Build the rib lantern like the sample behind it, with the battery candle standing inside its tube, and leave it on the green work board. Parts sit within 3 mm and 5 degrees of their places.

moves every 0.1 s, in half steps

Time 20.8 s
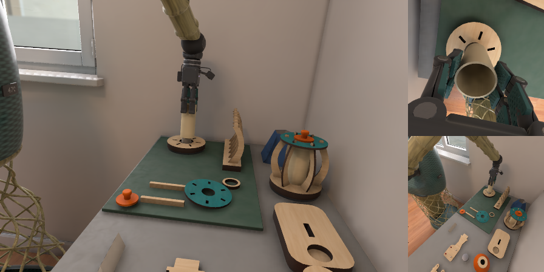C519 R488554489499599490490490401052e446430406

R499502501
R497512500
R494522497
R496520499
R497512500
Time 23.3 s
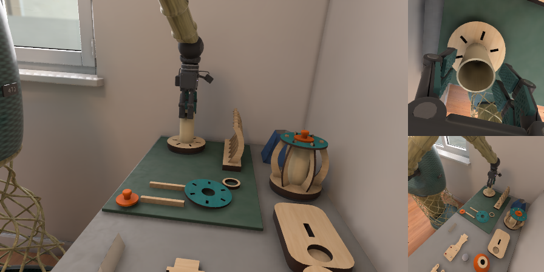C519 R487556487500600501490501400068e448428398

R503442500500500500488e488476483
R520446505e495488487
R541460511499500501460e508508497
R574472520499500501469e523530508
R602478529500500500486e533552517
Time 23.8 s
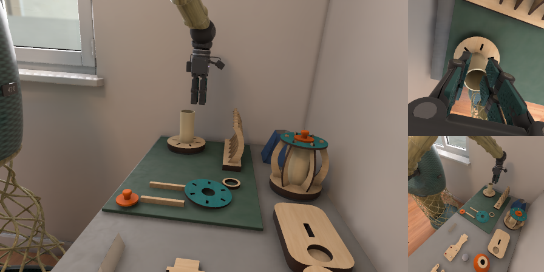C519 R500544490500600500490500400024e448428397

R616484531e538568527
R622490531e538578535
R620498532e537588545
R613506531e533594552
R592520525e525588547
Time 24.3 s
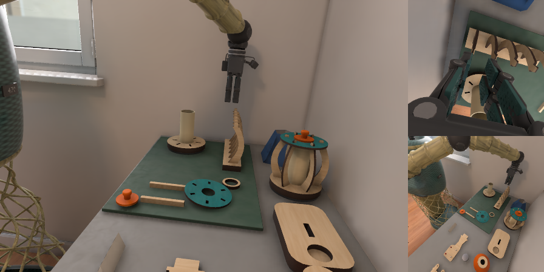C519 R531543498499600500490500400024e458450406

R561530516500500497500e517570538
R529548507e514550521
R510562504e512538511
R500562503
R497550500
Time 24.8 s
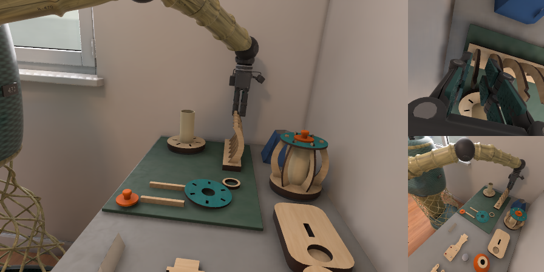C519 R537557500500600500490500400024e462464412

R499530499
R499516499
hold
hold
hold
hold
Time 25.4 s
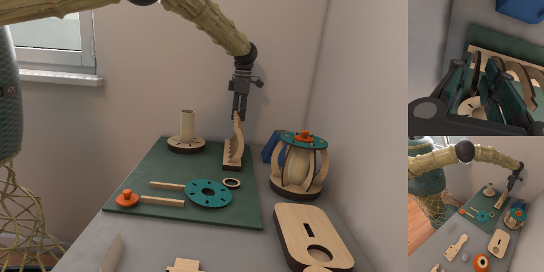C519 R536560500500600500490500400024e462466412

hold
R500500500500500500476
hold
hold
hold
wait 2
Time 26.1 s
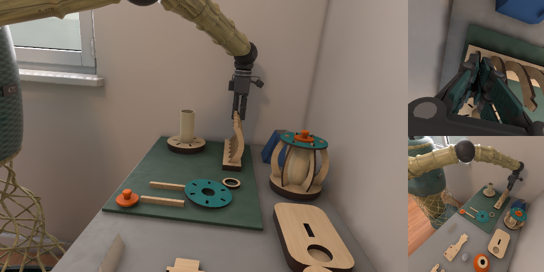C519 R537560500500600500490500400005e462466412

R500494500
R500484500
R500470500
R500456500
R489448506
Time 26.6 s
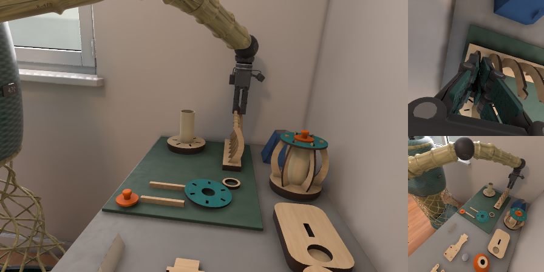C519 R537554500500600500490500400005e461463412

R472446518
R451444526e479454502
R432432530e473438500
R419426526e464424494
R412422519e460420490
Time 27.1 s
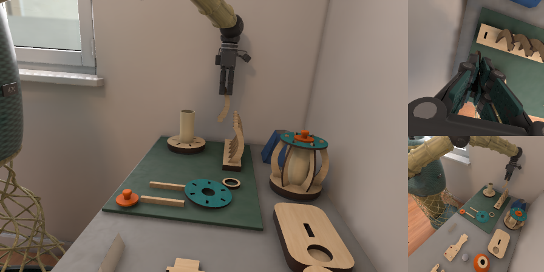C519 R520536506501600500490500400005e454448412

R404426509e458414480
R399432497e458414472
R403444487500478503500e466426460
R416460479500442503500e485450448
R427476476499416501500e505472442
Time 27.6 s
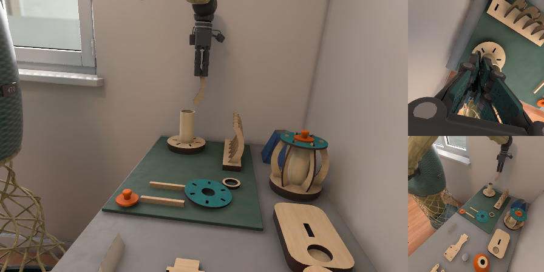C519 R495521504501600501518500402005e445427403

R437490474499406501500e517490440
R444502472499402501500e526504442
R451510474500400503500e530514446
R457518476500402503500e533522452
R460524479499400501500e537530458
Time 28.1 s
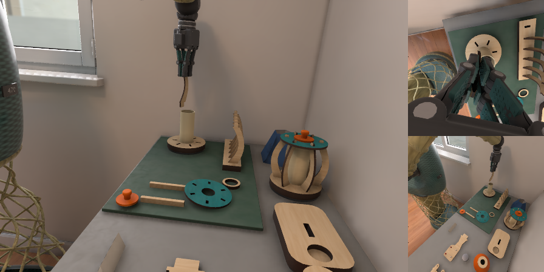C519 R481523497500600500589500455005e451427388

R464530480499400501500e538536462
R468534481499402501500e538542465
R471538484500402500500e538546470
R474542484500402500500e537550474
R474544487499402501500e534552477
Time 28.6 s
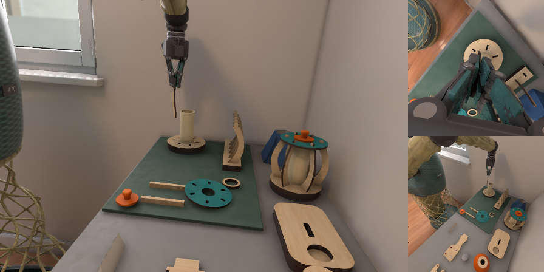C519 R474532493501600500593499536005e461439379

R475550488500402503500e535556480
R478554491501404501500e533558485
R480558492500406500500e529558489
R480556495500418500500e525554493
R484550496500436500500e521546495
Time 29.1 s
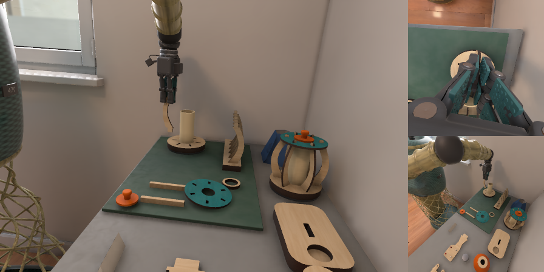C519 R468548490500600500527500596005e469454375

R489536498500458500500
R494518497500482500500
hold
hold
R500498500500500500500
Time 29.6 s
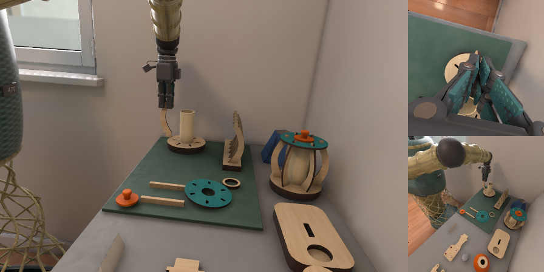C519 R467552490500600500514500599005e471458375

R506500500
R517500499
R525502496
R527504495
R520506496
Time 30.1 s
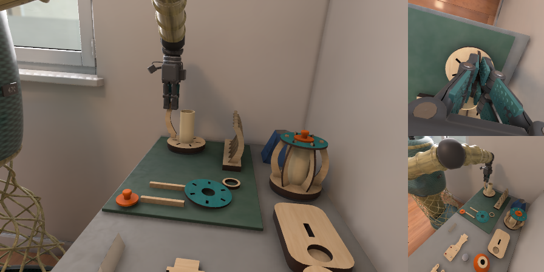C519 R472552489500600500514500599005e472459374

R511508500
R506512500
R500518500e504514501
R500522500e506516503
R500524500e504514504
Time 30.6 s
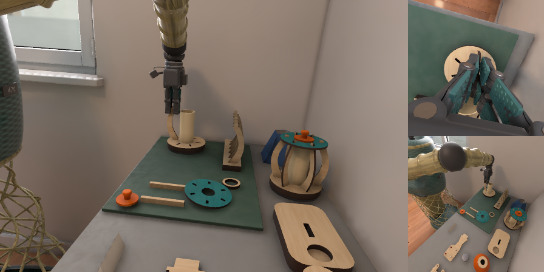C519 R473557489500600500514500599005e472462375

R499518501
hold
R500502500
hold
hold
R500502500500500500516
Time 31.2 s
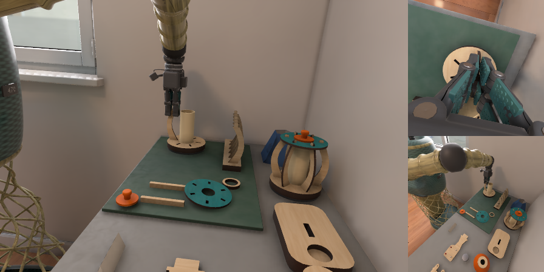C519 R473558489500600500514500599005e473463375

hold
hold
hold
R500490500
R500474500
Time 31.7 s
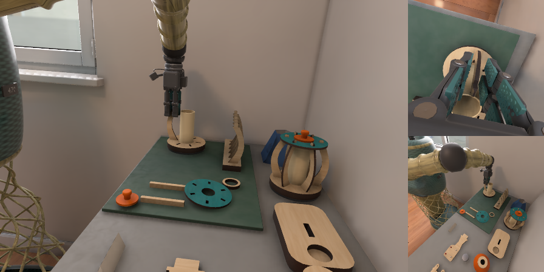C519 R473557489500600500514500599022e473462375

R500454500
R500438500e493474490
R508430500500514500500e490470490
R523432499500540500500e484462494
R543438501500566500500e482458499
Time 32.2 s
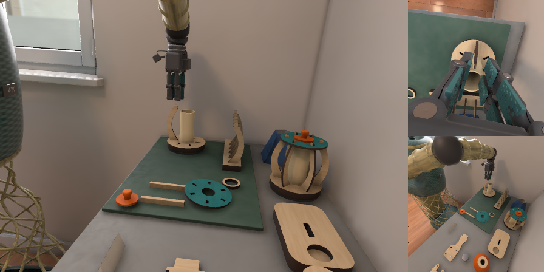C519 R476541489500600500534500594022e470454373

R559450500499584501500e483462506
R571466500500594500503e485470513
R574480500500598500503e485476516
R572486501500600500500e485478522
R568490500499598499500e487480523
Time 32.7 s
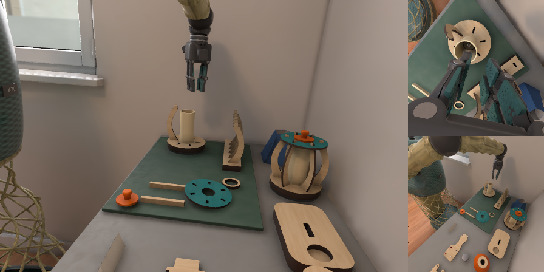C519 R495533489499600500595501533025e466446376

R566494499499598499500e487484526
R568498500500600497500e487488529
R568500500500600497500e489492533
R567502502499600499500e489494536
R568506500499600499500e492500539
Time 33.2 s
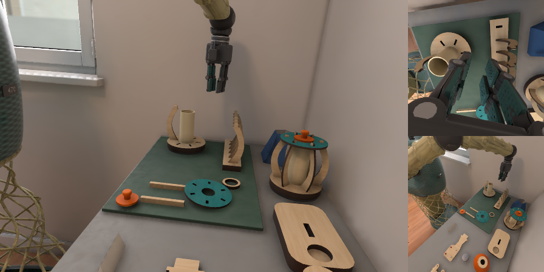C519 R514533489499600500582501443025e463444384

R571510500500600497500e493506540
R571518500500598497500e496516540
R574526500499596499500e499528545
R568540500499590499500e503536544
R554558501500580497500
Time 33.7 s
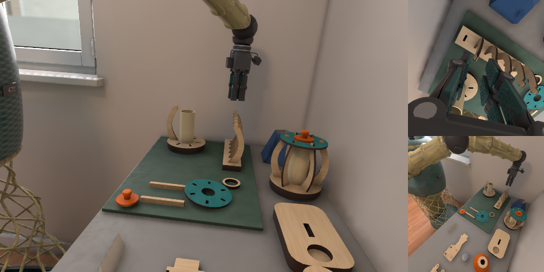C519 R533541489499600500508500400025e462450396

R533572500500556497500
R513574498501526499500
R500568500
R499556499
R497540500e507520501
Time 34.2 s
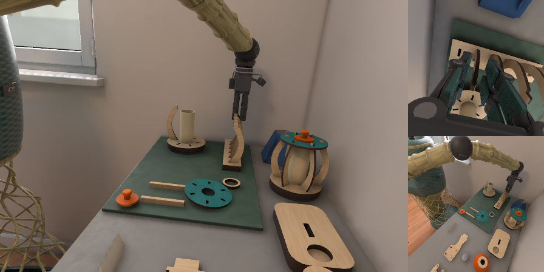C519 R536557489500600500489500401025e465459401

R499520501e507514501
R500510500e504508501
Re501502499
hold
hold
R499498499500500500475
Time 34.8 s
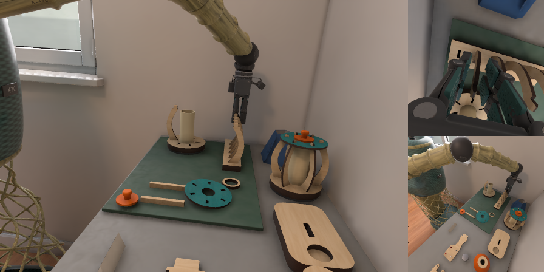C519 R536560489500600501490501401025e465461401

hold
hold
hold
R500498500
R500490500
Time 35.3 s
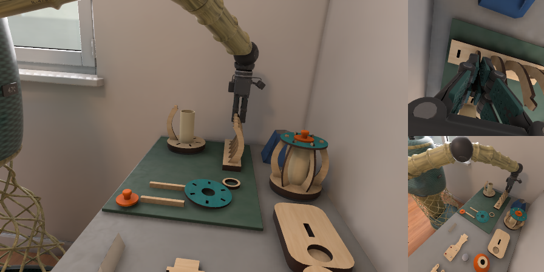C519 R535560489500600501490501401005e465461401

R500478500
R499462501
R497450500500496500500
R486440495500472500500
R470438488499442501500e496464463
